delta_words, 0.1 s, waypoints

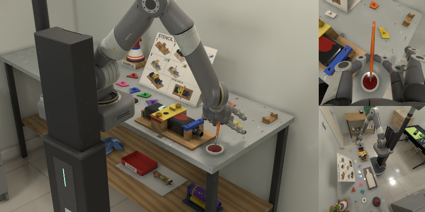R 239 850 1558, 18 74 65, 96 0 -27, 4, tips 0 -15 175, 30 98 175, 0 13 177, -30 103 173. Base. Camera 950, 0 45 89, 100 1 0

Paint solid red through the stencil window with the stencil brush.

R down 11 away 2 tipaway 0 close 4t500523488i500500500m500462478r500505496 B500500500
